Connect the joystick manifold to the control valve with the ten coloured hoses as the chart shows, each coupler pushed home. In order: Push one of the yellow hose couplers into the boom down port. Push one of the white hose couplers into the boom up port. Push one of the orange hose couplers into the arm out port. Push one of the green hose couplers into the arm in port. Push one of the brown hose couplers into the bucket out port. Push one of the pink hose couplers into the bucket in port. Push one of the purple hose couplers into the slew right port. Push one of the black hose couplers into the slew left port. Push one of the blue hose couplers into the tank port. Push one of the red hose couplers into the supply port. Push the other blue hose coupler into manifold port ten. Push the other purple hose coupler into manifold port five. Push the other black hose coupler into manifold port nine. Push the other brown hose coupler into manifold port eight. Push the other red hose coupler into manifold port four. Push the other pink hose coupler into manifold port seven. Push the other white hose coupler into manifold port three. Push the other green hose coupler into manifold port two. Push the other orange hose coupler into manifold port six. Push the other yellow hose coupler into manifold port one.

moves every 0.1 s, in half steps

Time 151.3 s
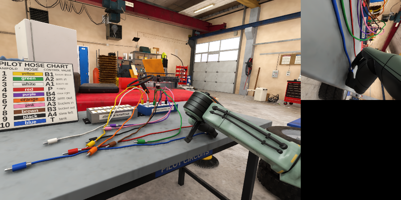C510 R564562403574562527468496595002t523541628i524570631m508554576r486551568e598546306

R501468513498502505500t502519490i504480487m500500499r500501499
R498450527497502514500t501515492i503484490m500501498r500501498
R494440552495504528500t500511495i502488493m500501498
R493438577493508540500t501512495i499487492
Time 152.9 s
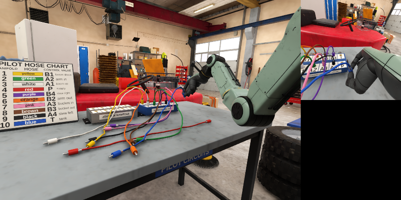C510 R548534479453588501499498600002t521541628i525570631m508555575r486552567e584529374

R456498597497508534500
R440500590500506522500
R426502583500504511500
R427512570
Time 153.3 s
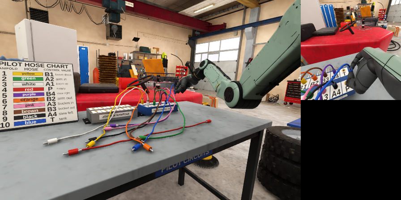C510 R536533500438579500502501600002t521541628i525570632m508555575r486552567e581517388

R436524555
R451536534
R465540515
R477538503
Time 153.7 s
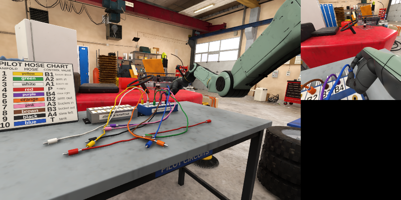C510 R526539509438578501502501600002t521541628i525570632m508555575r486552567e576509394

R486528497502502499500
R492516497
Rt505519490i504480487
Rt505517491i503482488
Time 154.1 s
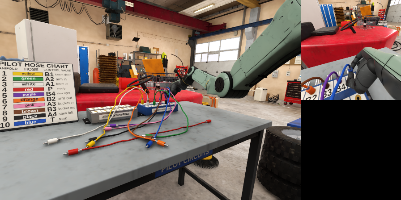C510 R524542509438578502503500600003t521541628i525570632m508555575r486552567e575510393

Rt504513494i503486491m500500499r500500499
Rt502510495i502489493
Rt501509496i501490494
hold
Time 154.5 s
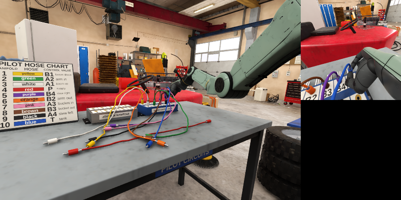C510 R524542509438579502503500600003t524540629i524569631m508555574r486552566e575510393

Ri502491495m500500501r500500501
hold
hold
hold
